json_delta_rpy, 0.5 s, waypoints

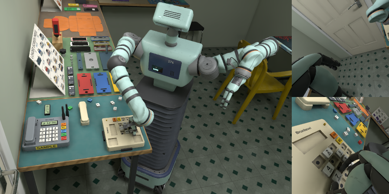R 479 -12 32, 5 2 -100, -79 -61 -6, 17, tips 15 18 91, 15 58 92, 6 38 53. L 378 361 312, 0 0 -100, -98 19 0, 81, tips 13 10 103, 18 -89 104, 3 -90 105. Base. Camera 1299 288 933, -76 -23 -61, -38 92 11

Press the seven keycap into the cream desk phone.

{"right": {"position": {"x": 2.0, "y": 0.4, "z": 10.5}, "rotation": {"roll": -1.0, "pitch": 3.0, "yaw": 0.3}, "grip": 0.02, "thumb": {"thumb_x": 0.2, "thumb_y": 13.0, "thumb_z": -1.1}, "index": {"index_x": 0.0, "index_y": -7.8, "index_z": -0.7}, "middle": {"middle_x": 0.0, "middle_y": -1.3, "middle_z": 9.5}}, "left": {"position": {"x": 0.0, "y": 0.1, "z": -0.1}, "index": {"index_x": 0.1, "index_y": 0.0, "index_z": 0.0}}}
